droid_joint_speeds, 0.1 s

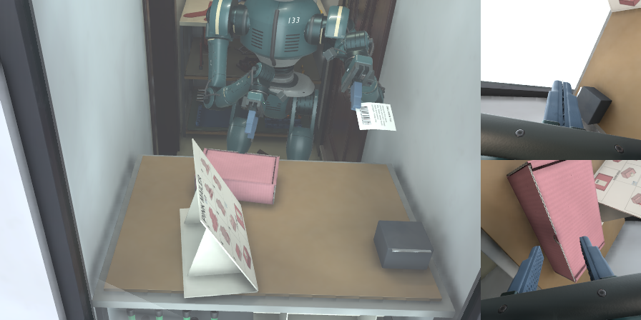R joints 31 -5 -44 109 -15 -102 -49, 499 0 939, 72 -2 -69, 69 -2 72, 50. L joints 63 25 -16 93 18 -88 -61, 661 307 1175, 88 11 -47, -43 -23 -87, 0. Torso joints 372. Base. Camera 1832 256 1769, -80 -17 -57, -23 97 4

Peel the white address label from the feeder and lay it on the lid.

[-0.02, 0.25, 0.23, 0.13, 0.44, 0.56, -0.24, 0.71, -0.26, -0.12, 0.01, 0.00, 0.37, 0.45, -0.22, 1.00, 0.000, 0.000, 0.000, 0.00]
